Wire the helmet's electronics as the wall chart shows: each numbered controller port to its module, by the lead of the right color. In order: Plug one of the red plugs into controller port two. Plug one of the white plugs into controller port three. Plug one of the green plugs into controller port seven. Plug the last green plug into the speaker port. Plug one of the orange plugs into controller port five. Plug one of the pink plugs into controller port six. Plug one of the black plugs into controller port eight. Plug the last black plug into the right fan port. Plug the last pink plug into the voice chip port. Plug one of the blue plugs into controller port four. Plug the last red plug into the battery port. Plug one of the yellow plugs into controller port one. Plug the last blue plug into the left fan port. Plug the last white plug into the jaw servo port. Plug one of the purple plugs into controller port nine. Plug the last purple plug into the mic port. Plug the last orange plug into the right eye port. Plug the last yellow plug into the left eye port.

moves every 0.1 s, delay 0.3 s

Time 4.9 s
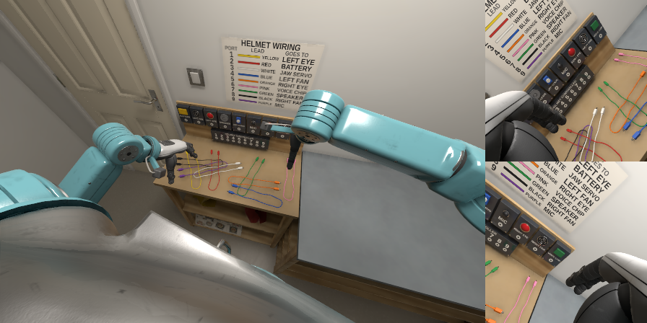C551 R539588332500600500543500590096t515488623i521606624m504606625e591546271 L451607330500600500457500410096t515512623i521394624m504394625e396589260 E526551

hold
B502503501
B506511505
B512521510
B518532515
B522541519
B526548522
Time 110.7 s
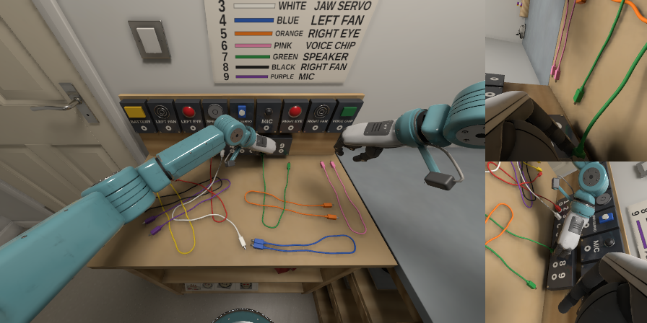C546 R568570326524591535417500556011t515529624i515566626m506543574e631523250 L519605365503582557400501503000t518463624i516443626m506464572e441568293 E500546

L500501498500497501500
L500501498
hold
hold
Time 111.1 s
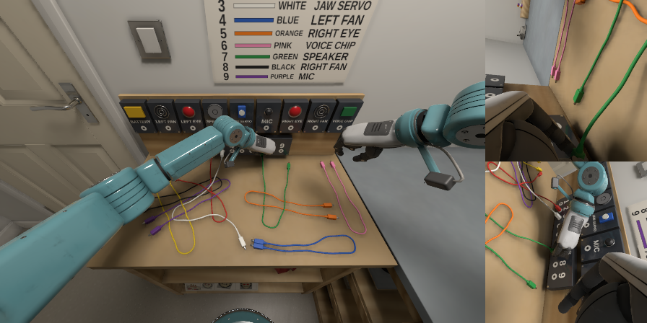C546 R568571326524591535417500556011t515529624i515566626m506543574e631523250 L518604364502582558400500503000t516463624i516443626m506464572e440568292 E500546

R495507507501498499500 Lt502486495i503516494
R488517515502496498500 Lt501500500i500501500
R480530526504492498500 L500501499t500501500i500499500
R474540535506490497500 L500499497t500501500i500499500
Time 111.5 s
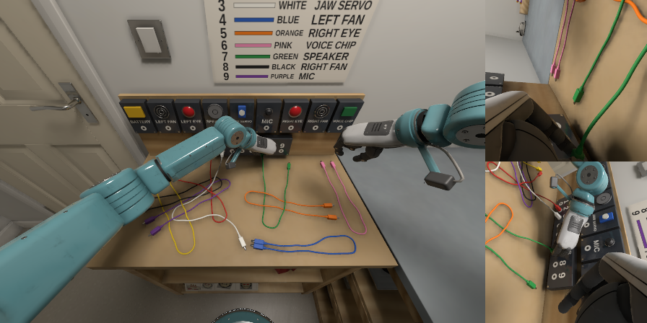C546 R567572327524590536417500555011t515529624i515566626m506543574e631522251 L518605364501581558400500502000t516464624i516443626m506464572e440568292 E500546

R471545540507488497500 L500492493t500502499i500499499
R470546541507488497500e470512546 L498483487500499500500i499498499
R472543538507489497500 L485473479499497500500t500508500i499492499m500498500
R474539533506490498500 L470468473498493500500t500506501i499493500m500496501
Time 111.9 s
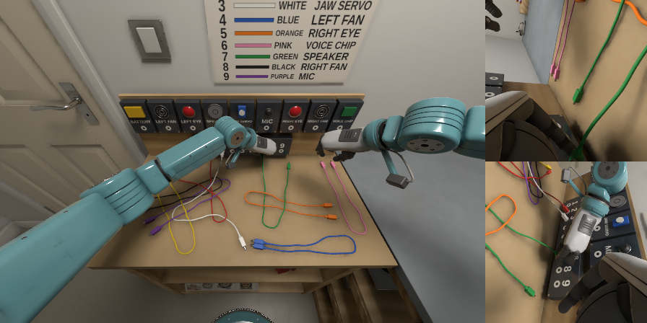C546 R558584339523587543411501546011t515529624i515566626m506543574e622524268 L518604363501582558400500502000t516466624i516441627m506464573e439568292 E500546

R481529525505492499500 L455472473497490500500t500503501i500496500m500497500e453497494
R489517516504495500500 L446479476496488500500e451496490
R495507508502497500500 L442482478496488500500m500498500
R498502502 L442483479496488499500
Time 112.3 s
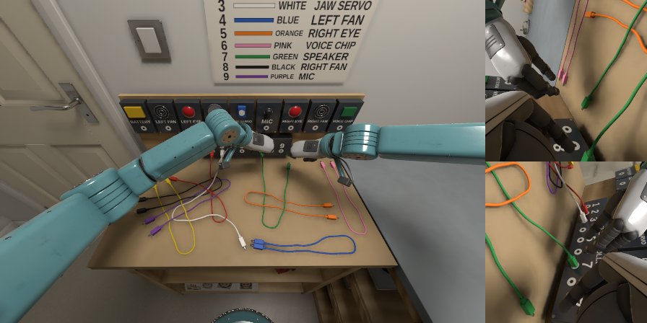C546 R547602354518582554405501531011t515529624i515566626m506543574e611531282 L510593353497582557400500495009t516472624i515434626m506461573e425568291 E500546

L441483479495487499500
L441483480495487499500m500498501
L441483480496487499500
L441483479496487500500
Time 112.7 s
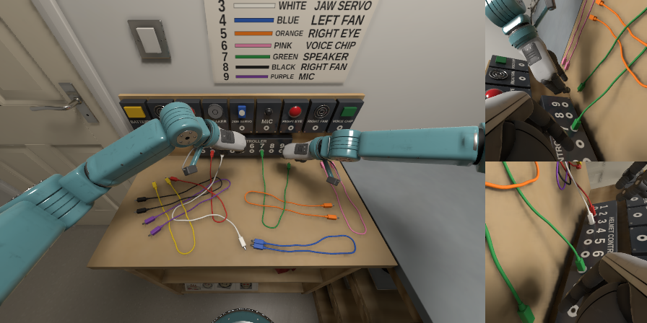C546 R544605358516581556404500528011t515529624i515566626m506543574e609532284 L485585344489585551403501477010t516471624i515434626m506459572e404566283 E500546

L441483479496487500500m500499501
L441483480496487499500m500499501
L444484481496488498500
L450486483497489498500
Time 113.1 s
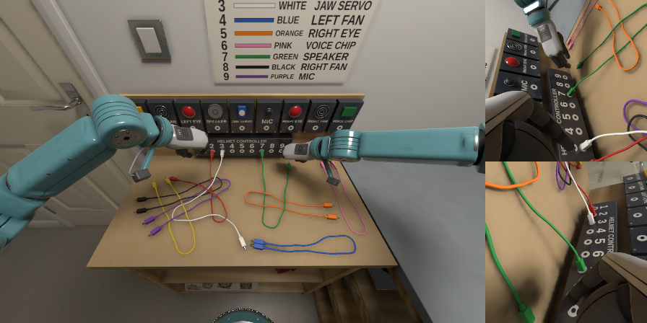C546 R545605358516581556404500528011t515529624i515566626m506543574e609532284 L460578334481588544409501459011t516471624i515434626m506457573e387561271 E500546

L464489488498492499500
L478493493498495500500
L489497497
hold
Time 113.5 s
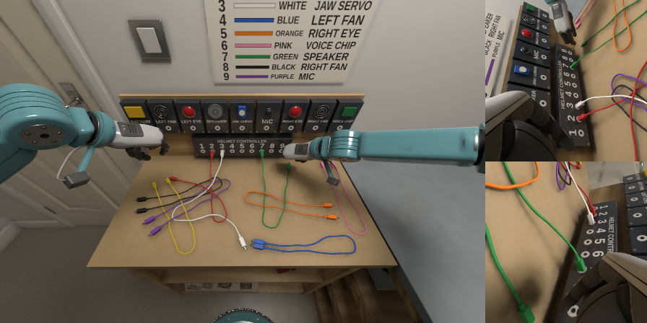C546 R545605358516581556404500528011t515529624i515566626m506543574e609532284 L437572326477590537417501444011t516471624i515434626m506457574e374552255 E500546

hold
hold
R500512501501499500500
R500523501502497500500
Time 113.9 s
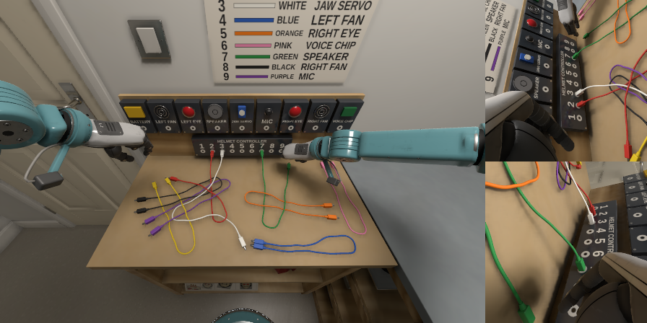C546 R545605357517581556404500528011t515529624i515566626m506543574e609532284 L433570325476591535418500442011t516471624i515434626m506457574e372551253 E500546

R500524500
R500517500
R499512500
R500509500
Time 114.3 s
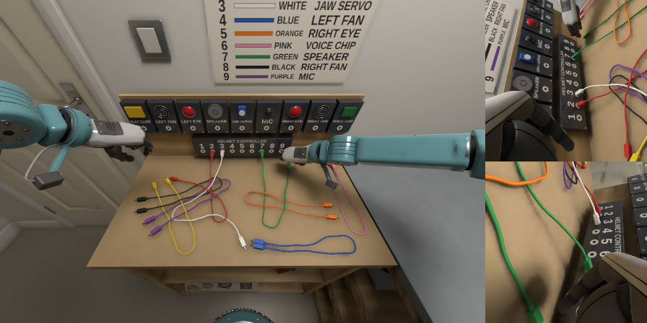C546 R544611358515580558403500526011t515529624i515566626m506543574e609538284 L433570325476591535418500442011t516471624i515434626m506457574e373551253 E500546

hold
R500501500
hold
hold
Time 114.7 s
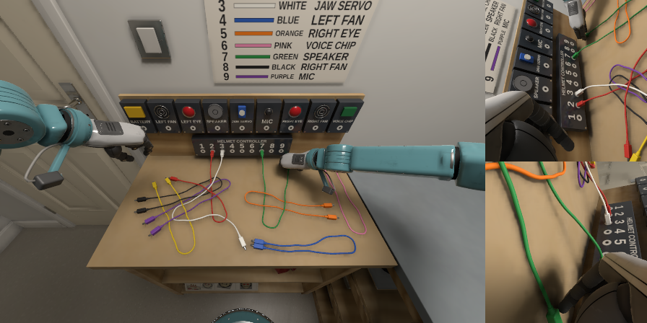C546 R544616358515580558403500525011t515529624i515566626m506543574e608541284 L433570325476591535418500442011t516471624i515434626m506457574e373551253 E500546

Rt500504501i501494500
hold
Rt501505500i501493500
Rt501506499i501492499
Rt500506499i501492499
R501502500500500499500i501493500
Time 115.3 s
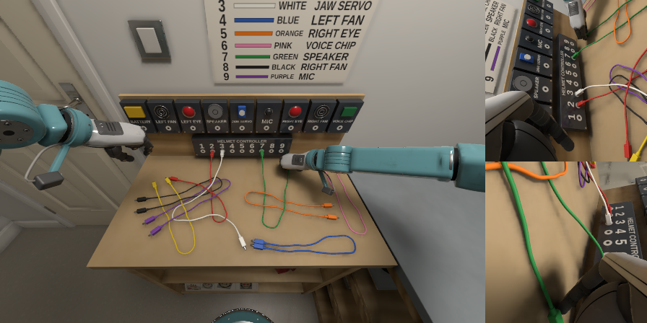C546 R544616358515580558403500525005t515532625i515561626m506543574e608542284 L433570325476591535418500442011t516471624i515434626m506457574e373551253 E500546

Rt501509497i502489496m500500499
Rt502519492i504479490m500500497
Rt504527488i506472485
Rm500500497
